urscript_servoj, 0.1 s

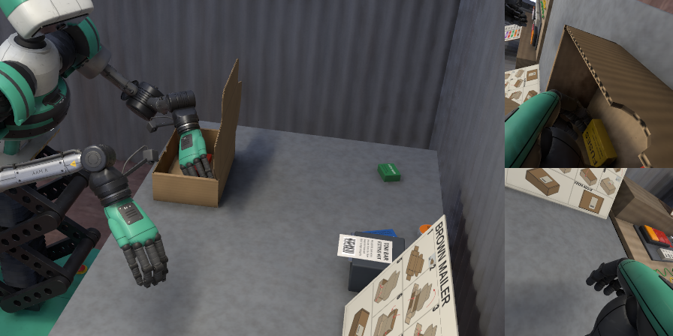R joints 56 81 -27 100 57 -80 51, 556 -507 909, 3 1 -100, 80 -60 2, 75, tips 15 2 125, 21 92 126, 4 92 125, -13 92 121, -28 93 107. L joints 55 18 -46 107 43 -72 -41, 553 -46 801, 50 2 -86, -4 100 1, 53, tips 15 -7 124, 20 -75 126, 5 -76 126, -13 -69 122, -28 -90 109. Torso joints 140. Base. Camera 898 -1416 1727, -14 84 -53, 98 18 4
servoj([0.9822, 1.4182, -0.4682, 1.7465, 0.9989, -1.3937, 0.8862]) # right
rq_move(55) # right
set_thumb([0.015, 0.002, 0.125]) # right
set_index([0.021, 0.092, 0.126]) # right
set_middle([0.004, 0.092, 0.125]) # right
set_ring([-0.013, 0.092, 0.121]) # right
set_little([-0.028, 0.093, 0.107]) # right
servoj([0.9685, 0.3212, -0.7946, 1.8592, 0.7535, -1.2609, -0.7237]) # left
rq_move(113) # left
set_thumb([0.015, -0.007, 0.124]) # left
set_index([0.020, -0.075, 0.126]) # left
set_middle([0.005, -0.076, 0.126]) # left
set_ring([-0.013, -0.069, 0.122]) # left
set_little([-0.028, -0.090, 0.109]) # left
set_torso([0.140])
set_base([0.000, 0.000, 0.0000])

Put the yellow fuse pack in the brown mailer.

servoj([1.0983, 1.3316, -0.5195, 1.5255, 0.9297, -1.4274, 0.7944]) # right
set_little([-0.028, 0.094, 0.107]) # right
servoj([0.9697, 0.3199, -0.7958, 1.8559, 0.7536, -1.2615, -0.7245]) # left
rq_move(98) # left
set_thumb([0.015, -0.004, 0.124]) # left
set_index([0.020, -0.081, 0.126]) # left
set_middle([0.005, -0.081, 0.126]) # left
set_ring([-0.013, -0.074, 0.122]) # left
set_little([-0.028, -0.095, 0.107]) # left
set_base([0.000, 0.000, -0.0001])
